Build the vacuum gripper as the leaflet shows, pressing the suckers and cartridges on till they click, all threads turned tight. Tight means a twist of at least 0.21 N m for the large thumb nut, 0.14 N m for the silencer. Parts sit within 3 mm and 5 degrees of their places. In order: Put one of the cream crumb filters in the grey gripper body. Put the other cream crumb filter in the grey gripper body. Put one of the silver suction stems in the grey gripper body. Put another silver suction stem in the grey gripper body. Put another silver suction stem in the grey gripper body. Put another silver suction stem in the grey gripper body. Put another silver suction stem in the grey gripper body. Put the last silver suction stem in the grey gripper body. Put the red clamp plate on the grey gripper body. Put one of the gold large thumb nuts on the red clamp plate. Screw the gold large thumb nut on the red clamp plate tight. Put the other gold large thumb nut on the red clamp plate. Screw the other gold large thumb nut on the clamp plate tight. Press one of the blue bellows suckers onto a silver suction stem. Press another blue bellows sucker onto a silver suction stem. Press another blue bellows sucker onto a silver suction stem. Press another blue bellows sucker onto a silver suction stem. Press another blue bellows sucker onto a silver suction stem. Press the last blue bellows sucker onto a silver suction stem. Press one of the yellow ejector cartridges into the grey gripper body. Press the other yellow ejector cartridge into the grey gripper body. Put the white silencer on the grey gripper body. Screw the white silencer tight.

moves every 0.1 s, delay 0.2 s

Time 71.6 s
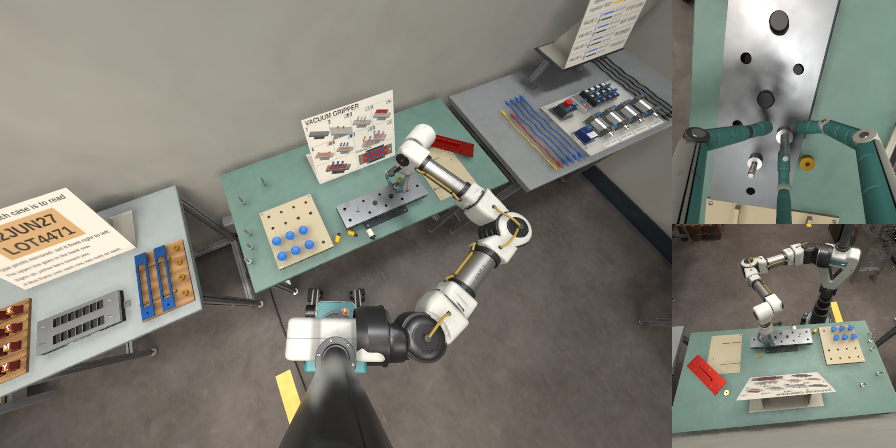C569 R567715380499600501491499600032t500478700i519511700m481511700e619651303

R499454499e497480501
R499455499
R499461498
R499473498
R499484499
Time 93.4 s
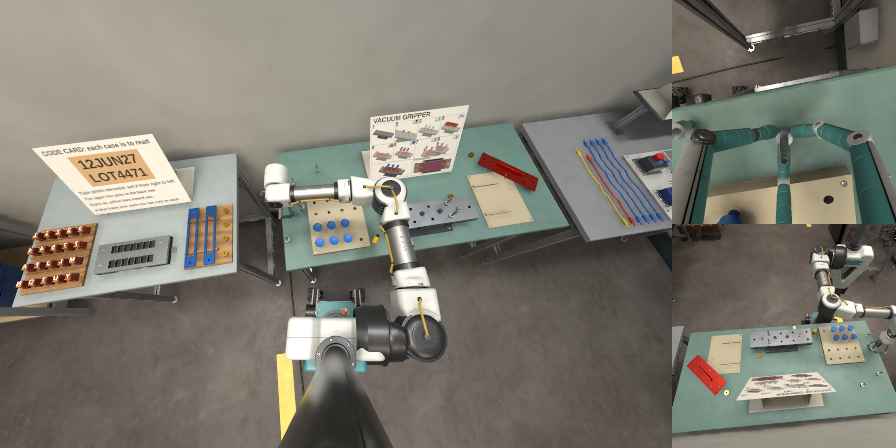C569 R451731354500600500553500585015t500486699i512507699m488507698e541654333

R544475500500496500500
R558476500500495500500
R567478501500495500500
R570480500500495500500e567489492
R571483500499495499500e567490488
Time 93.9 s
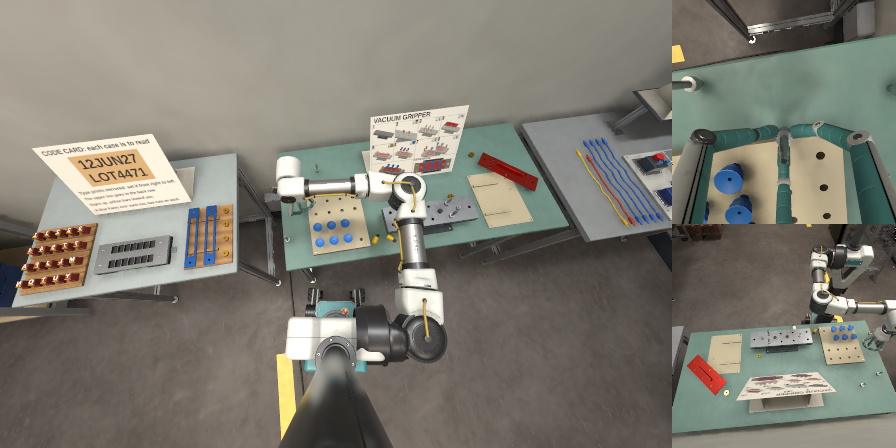C569 R466721355499600500549500587015t500486699i512507698m488507698e554648333

R571483500499494499500e566491484
R572484500499494499500e563495481
R572485500500494499500e563496477
R572487500500494499500e560497474
R572488500500495499500e560498470
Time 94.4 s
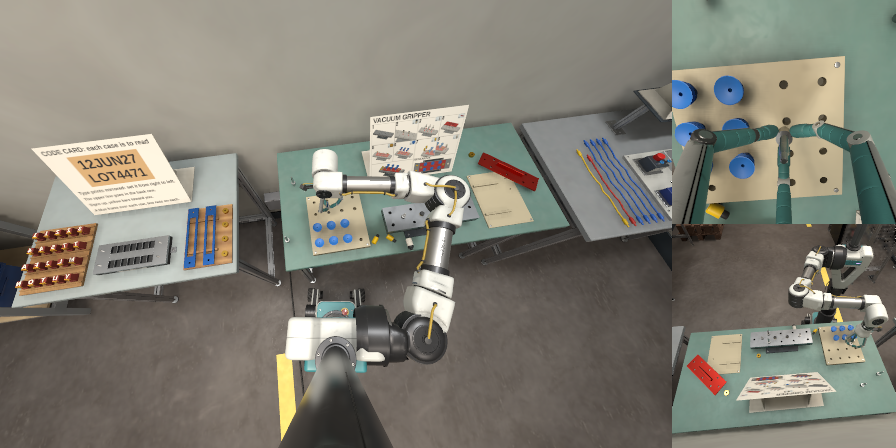C569 R495714355499600500542500591015t500486699i512507698m488507698e580644328

R572488500499495499500e558499467
R572489500499495499500e556500464
R572489501499494499500e551500463
R572490500500494499500e549500460
R572491500500494499500
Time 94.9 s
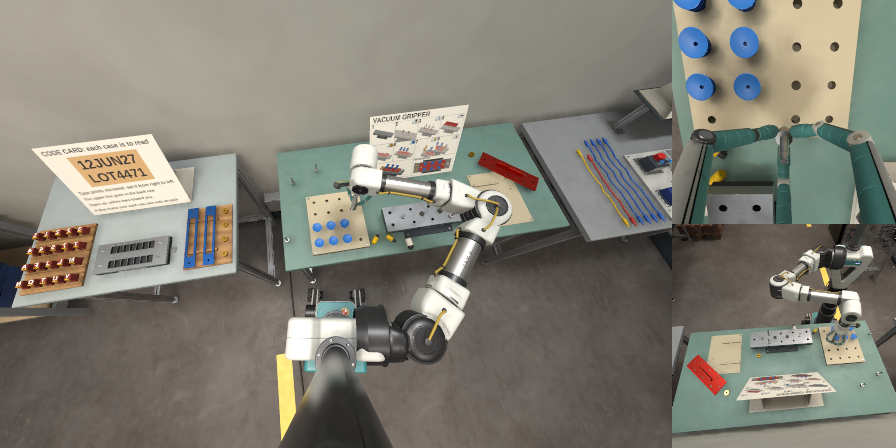C569 R524710356499600500535500594015t500486699i512507698m488507698e604643316

R572491500500494500500
R573492501500494500500
R573493501500495499500
R573494500500495499500
R572495500500495499500
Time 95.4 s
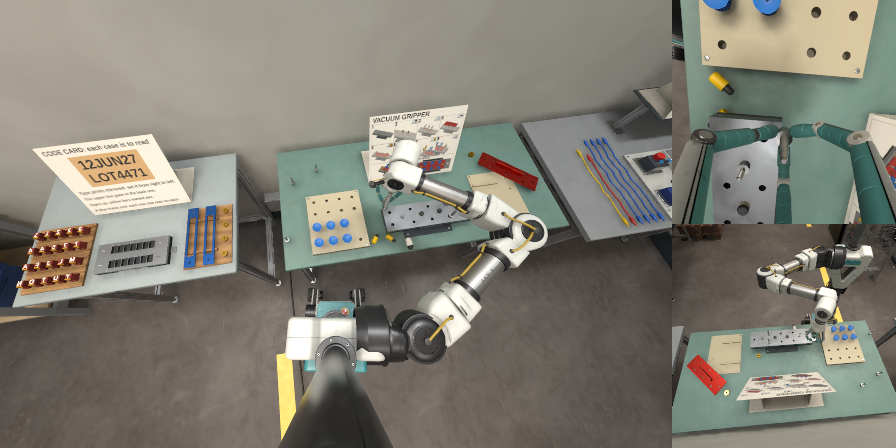C569 R553707357499600500527500596015t500486699i512507698m488507698e622644300

R573496500500494499500e525502460
R573498500500494499500
R569501500500494499500
R562505500500495499500
R548509500
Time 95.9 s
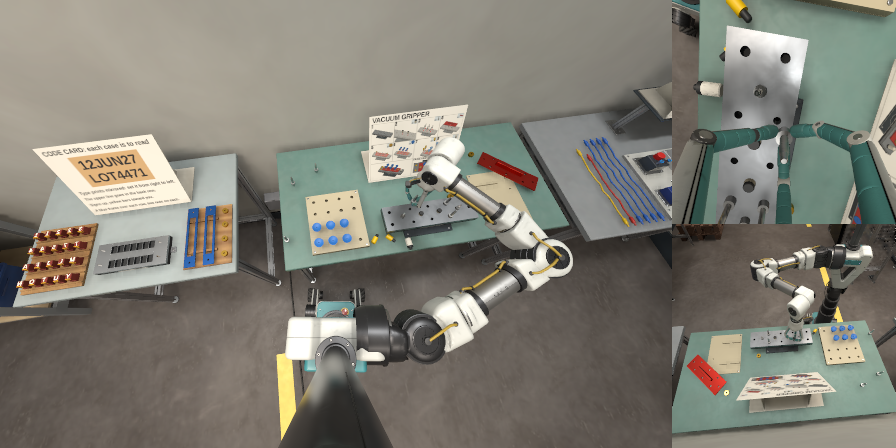C569 R583706357499600500520500598015t500486699i512507698m488507698e634646283

R533510500500498499500
R518507500i489492496m512494496
R507503499
hold
hold
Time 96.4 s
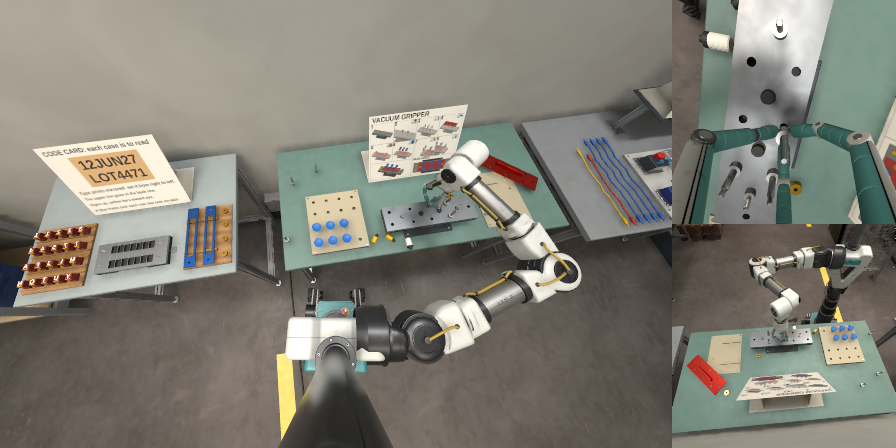C569 R599710358500600500516500599015t500486699i512507699m488507698e637648275

hold
R499504499500500501500
R498509499
R499512499501500502500
R499512499
R499511499
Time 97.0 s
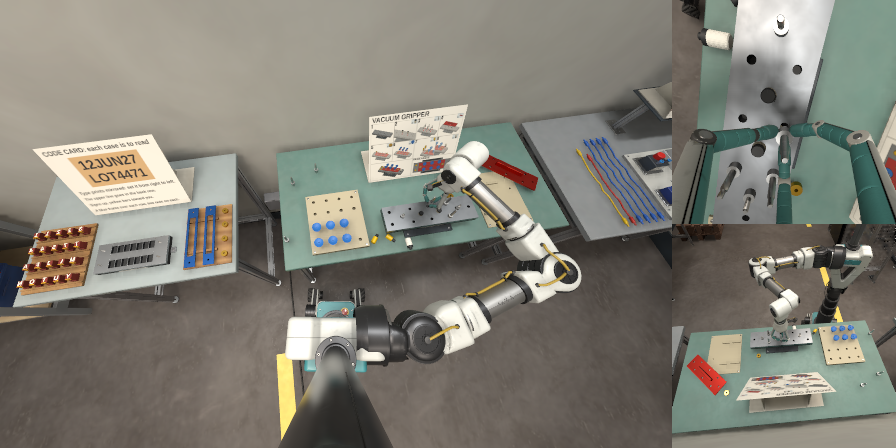C569 R600711358499600500515500599015t500486699i513507699m488507699e638649275

R498512499
R498509499
hold
hold
Ri488493495m510493496
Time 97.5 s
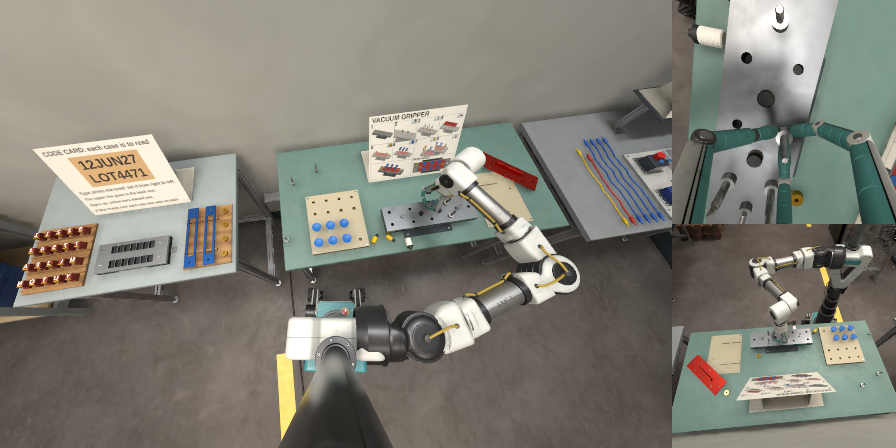C569 R599717358498600500515500599015t500486699i513507699m488507699e638650274

hold
hold
Rt500504499i494496498m506496498
Rt500501500i501500500m500501500
Rt500499500m499501500
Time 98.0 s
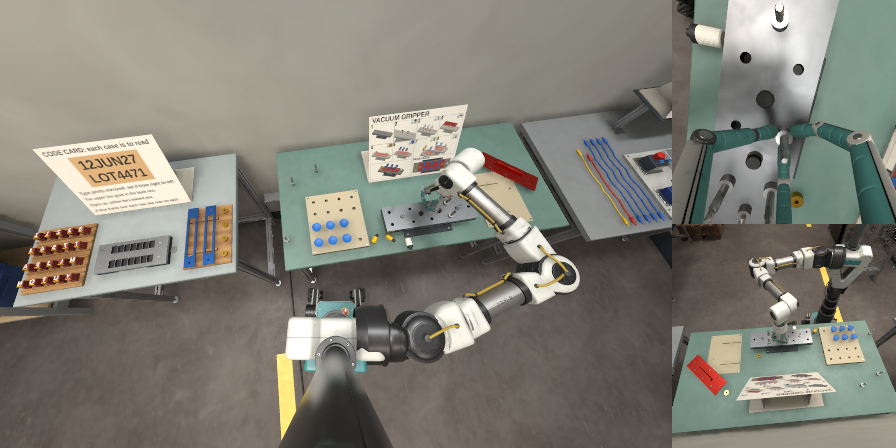C569 R599717358498600500515500599015t500486699i512507699m488507699e638650273

Rt500498500i502501500m499501500
Rt500498500i502501500m499501500
Rt500497500i502501500m498501500
Rt500495500i504503500m495502500
R499499499t500495500i504502500m495502500
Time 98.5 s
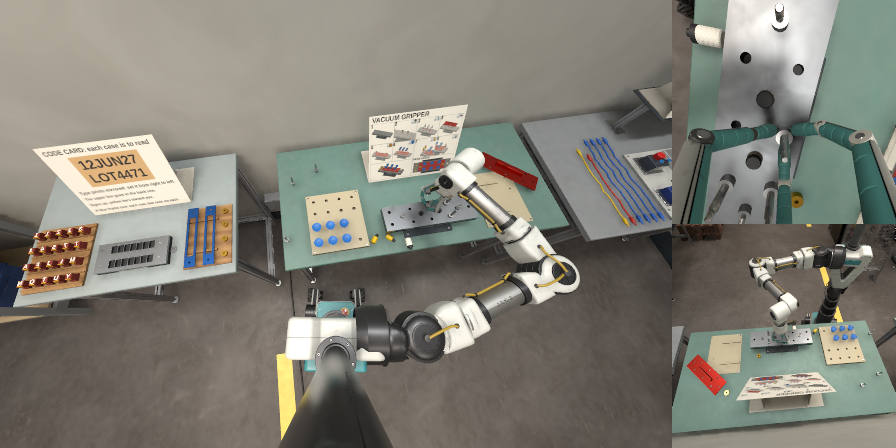C569 R599717358498600500515500599020t500483699i515508699m486509699e638650274

Ri503502500
Rt500498500
R499494499
R499486499i501500500
R499477497
R499470494
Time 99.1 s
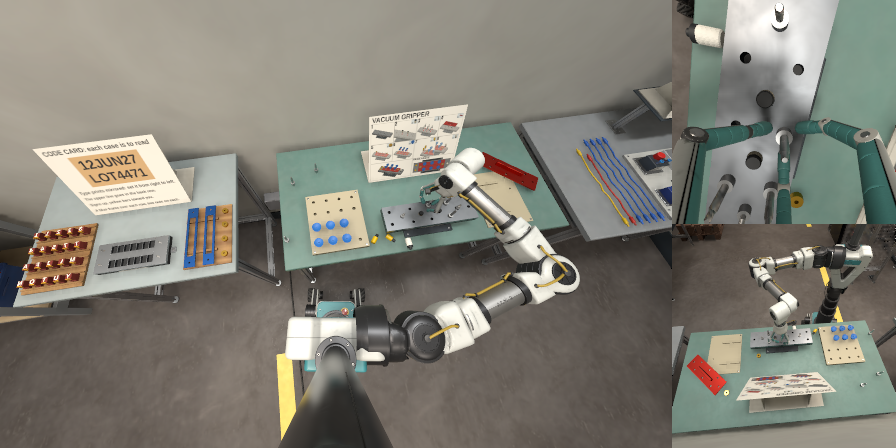C569 R599717358498600500515500599031t500477699i519511699m481511699e638650274

R493464487m499501501
R484460479500501500500
R470461473499502500500t500499500i501501500e502487495
R456465470499503499500
R443472472499503499500
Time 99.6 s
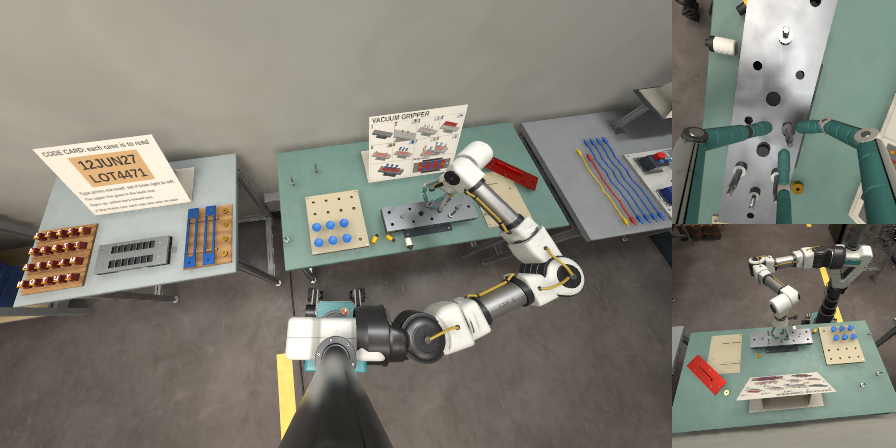C569 R598706355498600501516499599033t500477699i520511699m480512700e639648272

R435479474499503500500
R431485477499504500500
R430490479499504500500
R429494481499504500500e483488533
R428496482500504500500e478486535
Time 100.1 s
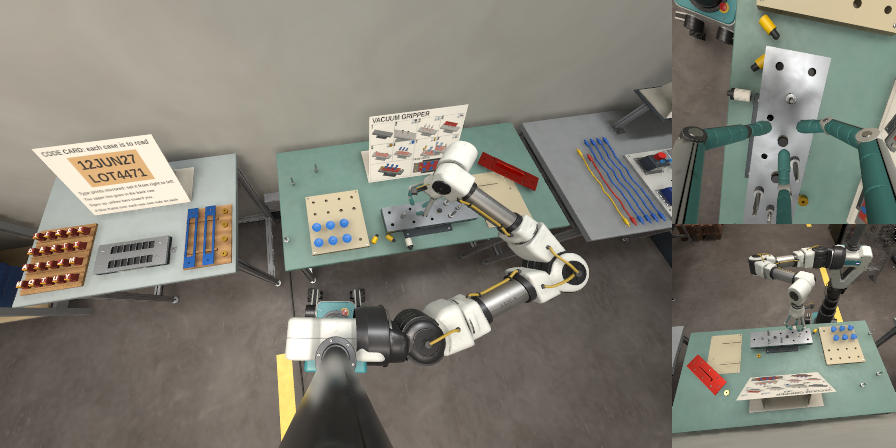C569 R577695344499600501520500598034t500476699i521512699m480512700e636642277

R427498483500504501500
R427500484500505501500
R427502485500504501500
R427503486500504501500
R427504486500504500500
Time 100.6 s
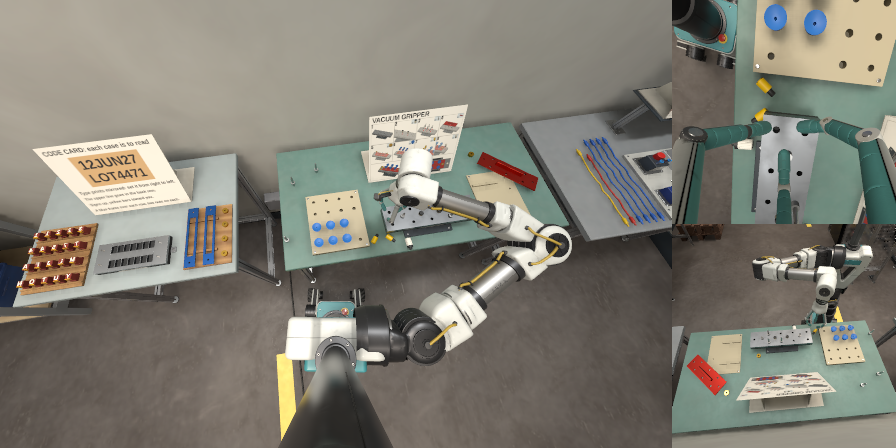C569 R548694338500600500526500597034t500476699i521512699m480512700e626637293

R427505487500504500500
R427506488500504500500e448488541
R427508488500504501500e447489537
R428508488500504501500
R428510488500504501500
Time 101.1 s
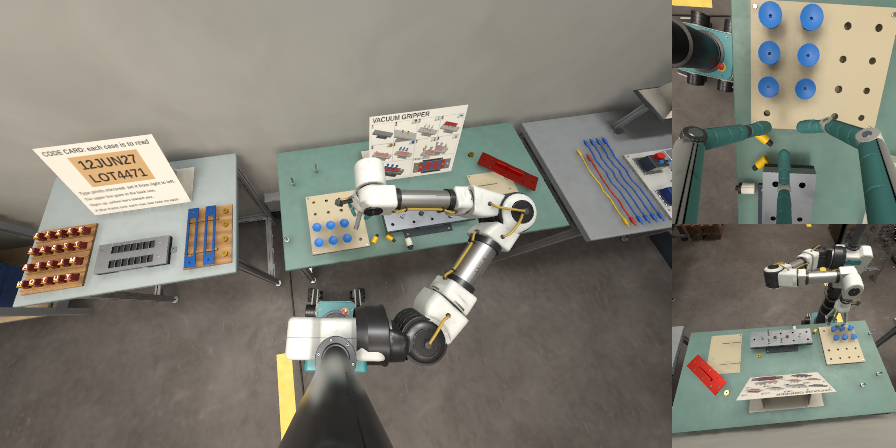C569 R519696332500600500531500595034t500476699i521512699m480512700e607633312

R428510489500504501500
R427512489500505501500
R428513490500504500500
R428514490500504500500
R428515490500504500500
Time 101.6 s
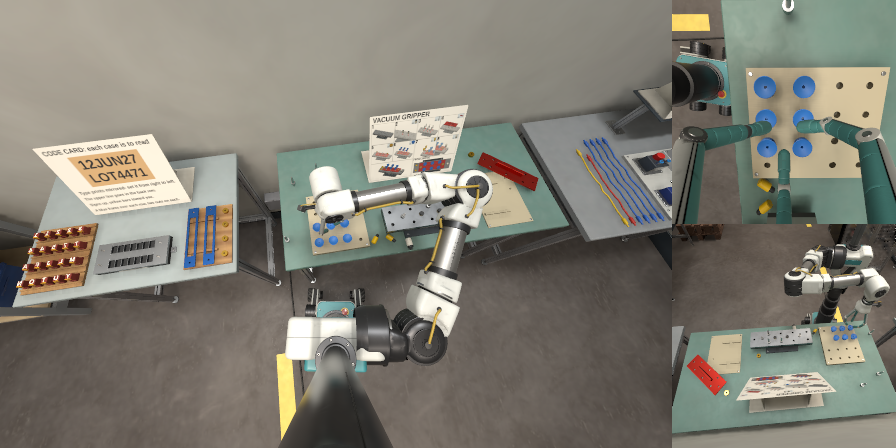C569 R491700328500600500537500593034t500476699i521512699m480512700e582630325

R429517490500504501500e433506510
R432519491501504501500e436507506
R437521492501504501500e442509503
R448521493
R462521495
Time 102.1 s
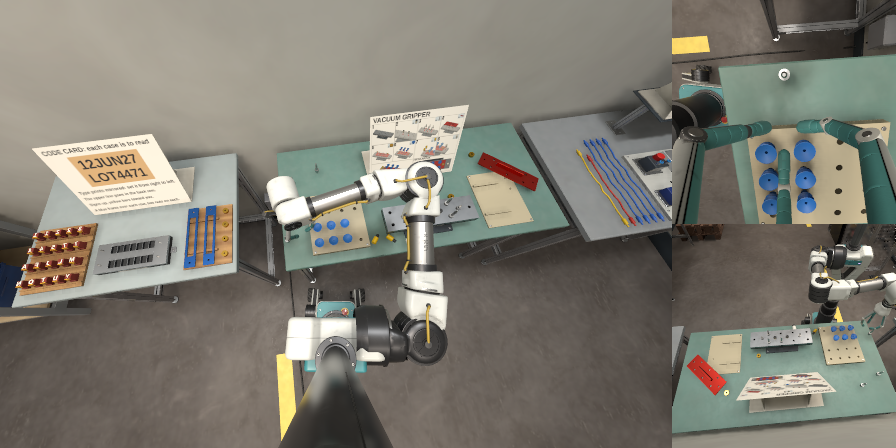C569 R463707325500600499542500591034t500476699i521512699m480512700e554631331

R476516497500501501500
hold
hold
hold
hold
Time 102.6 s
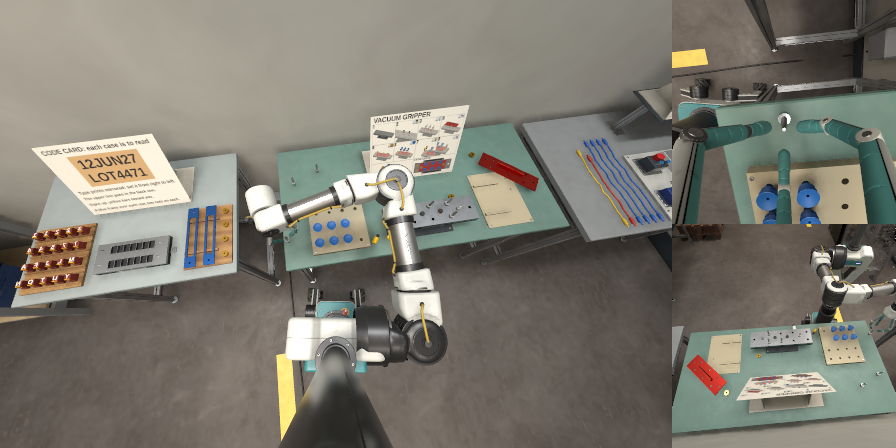C569 R449714323500600499545500589034t500476699i521512699m480512700e540635331

R500506499
R500513499
R500524499
R500531499
R500535499
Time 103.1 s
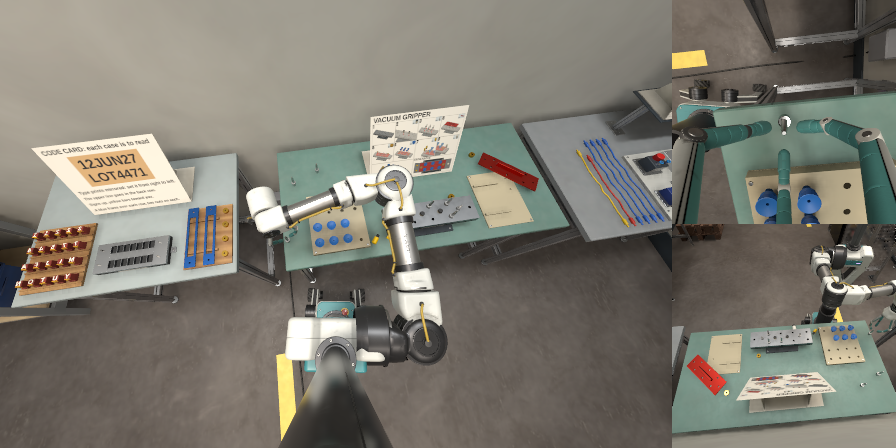C569 R448717323500600499545501589034t500476699i521512699m480512700e540636332

R499533498
R499527499
R499519499
R499511499
R499505499
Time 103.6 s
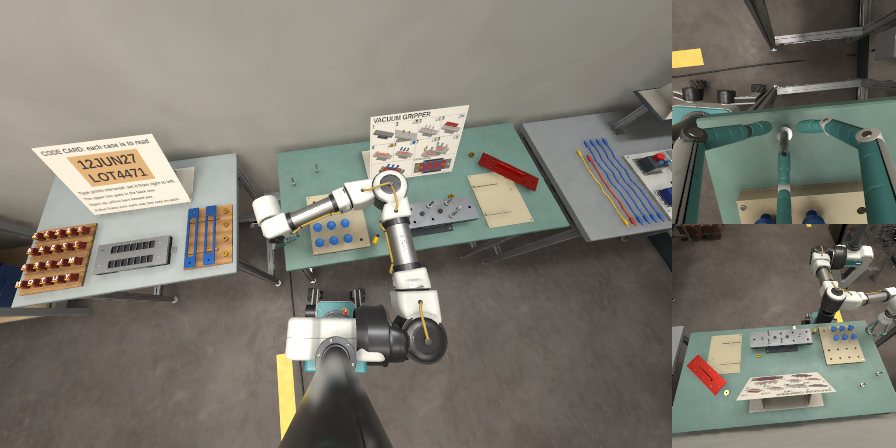C569 R448730323500600499545501589034t500476699i521512699m480512700e539643332

hold
Rt500502500i498499500m503498499
Rt500507500i493496500m505497499
Rt500509501i492495501m505497500
Rt500504500i496498500m504498500
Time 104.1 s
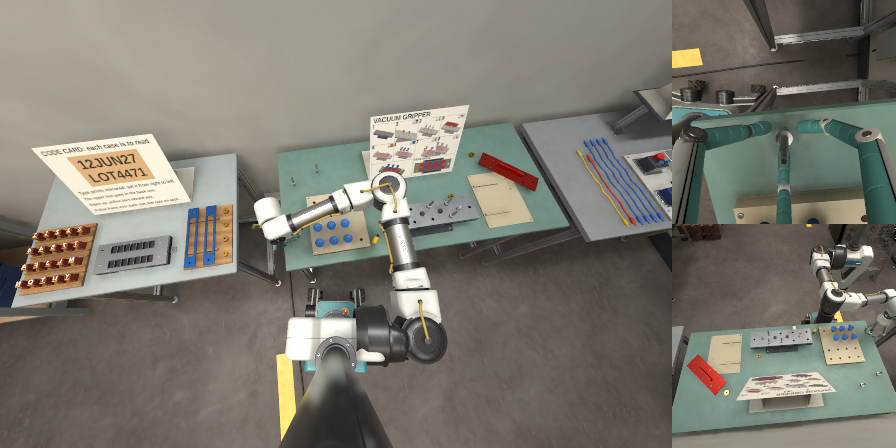C569 R448732323500600500545501589032t500477699i520511699m481511699e539645333

Rt500503500i497499500m504498500
Rt500504498i495497498m505497498
Rt500509498i489494497m509494497
Rt500510497i487493496m511493496
hold
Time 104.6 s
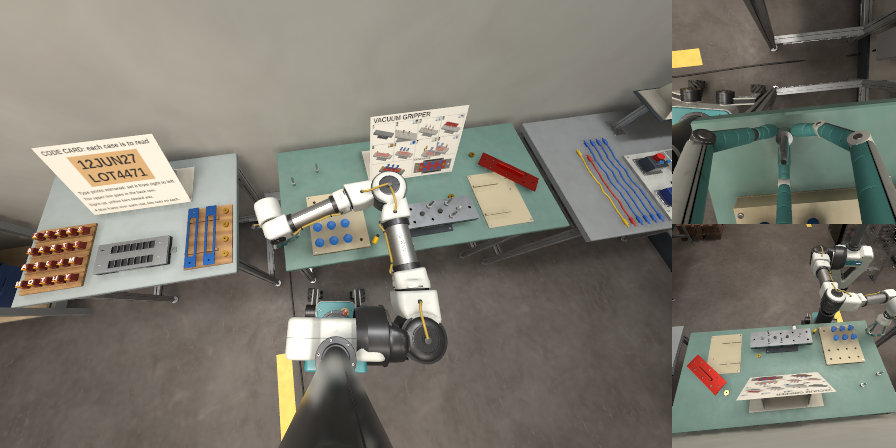C569 R448732323500600499545501589017t500485699i513508699m487508699e539645333

Ri489493495m512493495
Ri490493496m511494496
Rt500508498
hold
hold
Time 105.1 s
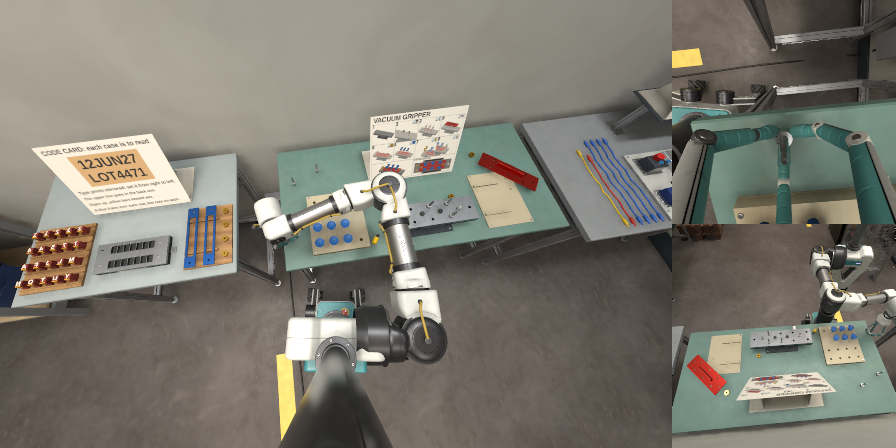C569 R448732323500600499545501589015t500486699i512507699m487507699e539645333

R499491499
R501482499t500507497i491495496m508495497e502487499
R511473500t500506498i492495497
R523468502m507496498
R540467504t500507498i490494496m510494497
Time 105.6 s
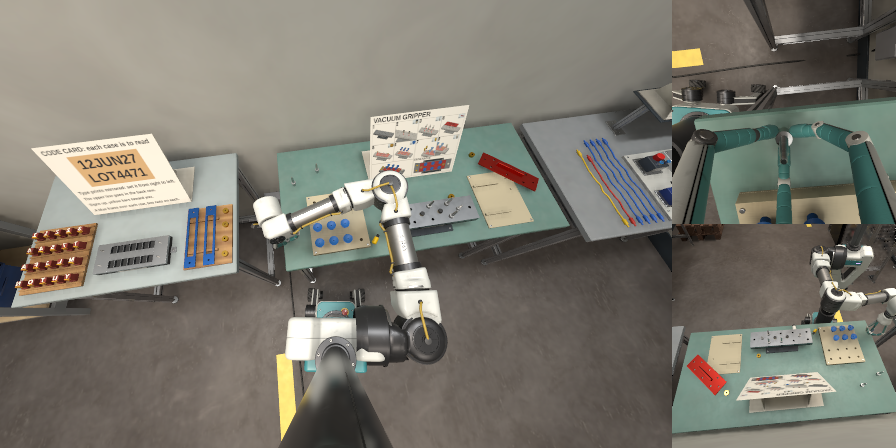C569 R449729323500600499545501589015t500486699i512507699m487508699e539644332

R553469506t500509497i489493496m511494496
R563472507
R567476508
R568480508m511493496
R569483508i488493495m512492495
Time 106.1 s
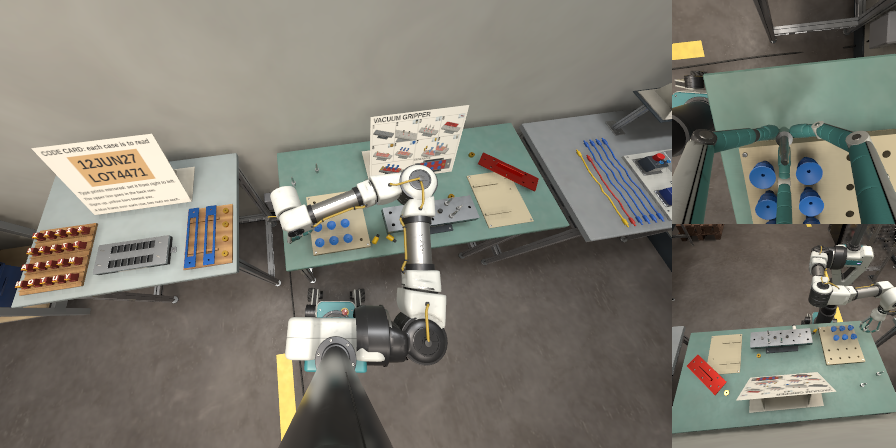C569 R467717325499600500545501589015t500487699i512507699m488508699e556636332

R569485507e569494480
R569486507e568494475
R569487507e567497471
R569488508e565499467
R570490507t500509497i487493495e565503463
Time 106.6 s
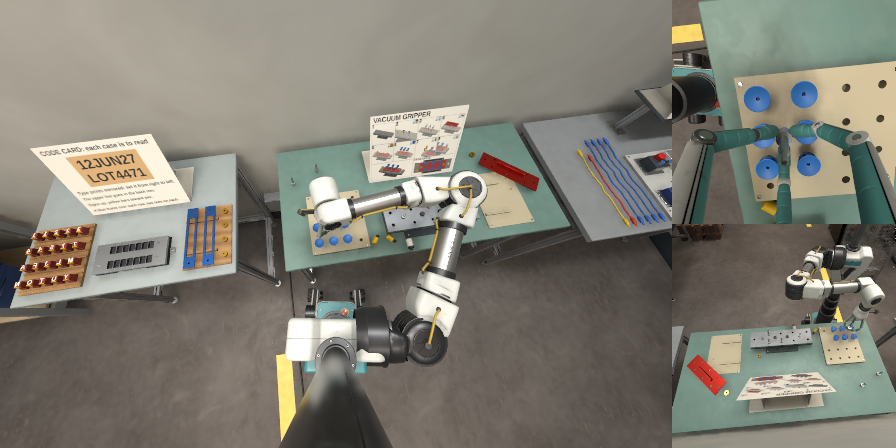C569 R495710328499600500545501589015t500486699i512507699m488507699e584633325

R570491508e563504459
R570491508
R570491508
R570493507
R570494508
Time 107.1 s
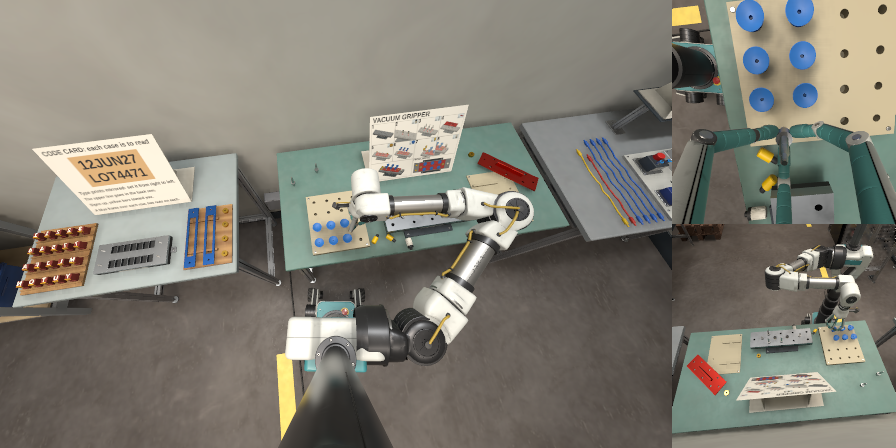C569 R523707333499600500545501589015t500486699i511507699m487507699e610634311

R570495508
R570495508
R570496508e535510449
R571496508
R570497507
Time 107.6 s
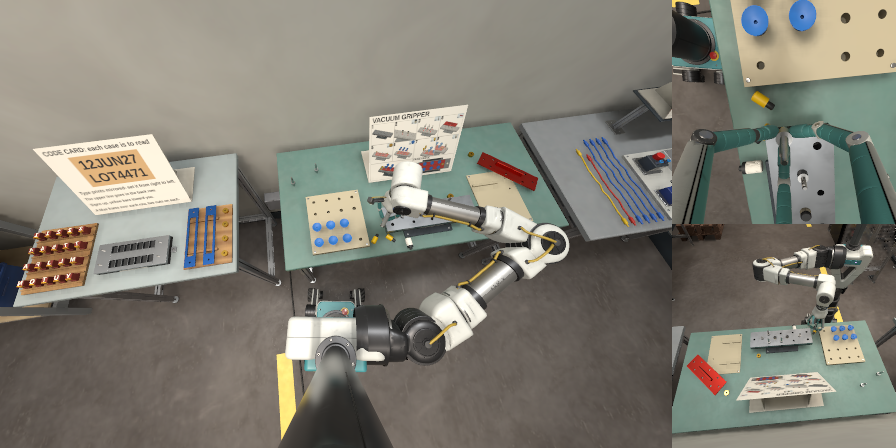C569 R551705337499600499545501589015t500486699i511507699m487507699e628639291

R570499507
R570501507
R570503508
R567505507
R560508506
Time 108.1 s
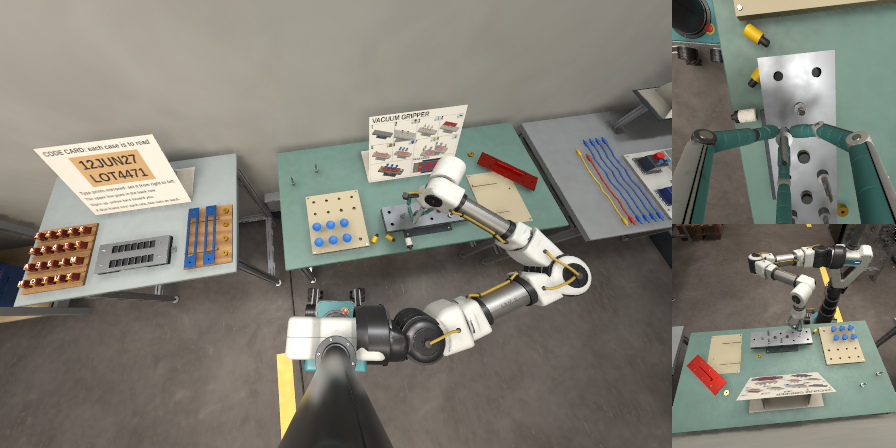C569 R580706341499600499545501589015t500486699i511507699m487507699e638644273

R546510505
R531512503
R516509501
hold
R501500499501500499500
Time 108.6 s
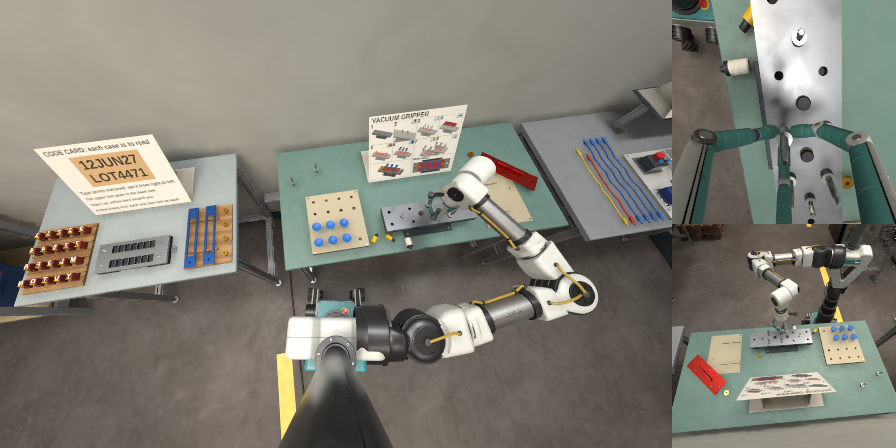C569 R601710343499600499545501589015t500486699i511507699m487507699e642648263

R499499499
hold
hold
R498503499
R498508499
